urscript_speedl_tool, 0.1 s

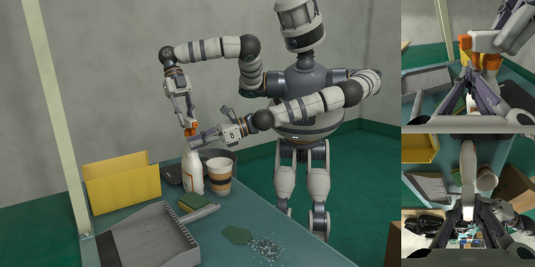R -63 248 908, 22 87 -45, 90 0 44, 24. L -46 313 857, -97 24 -7, -7 -1 100, 0. Camera 1230, -2 31 95, 100 8 0

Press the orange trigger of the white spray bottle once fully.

speedl(in_tool([0.027, 0.000, -0.017, 0.00, 0.00, 0.00]), a=5) # right
rq_move(255) # right
speedl(in_tool([-0.011, -0.110, -0.041, 0.00, 0.00, 0.00]), a=5) # left
rq_move(253) # left
